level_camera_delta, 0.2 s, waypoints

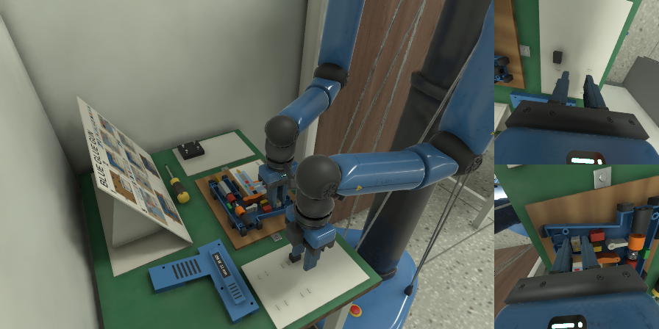R 75 617 621, 0 100 0, -88 0 -47, 21. L 115 569 402, 0 100 0, 48 0 -88, 30. Base. Camera 1432, -1 62 78, 100 1 0

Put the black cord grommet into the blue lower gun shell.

R499482501499500499500 L500500500 B501500500
